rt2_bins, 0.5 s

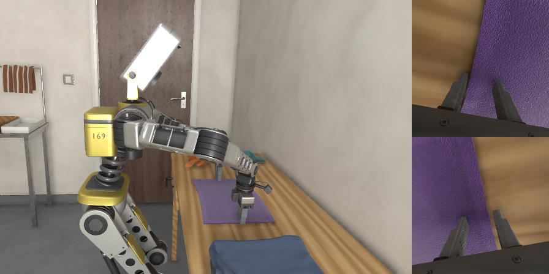R 459 -170 792, 0 12 -99, 1 -99 -12, 40. L 437 236 791, 1 -12 -99, 7 -99 12, 40. Base. Camera 167 -1209 1363, 13 96 -24, 99 -12 5

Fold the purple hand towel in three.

0 128 129 122 128 128 128 163 128 127 122 128 128 128 162 128 128 128
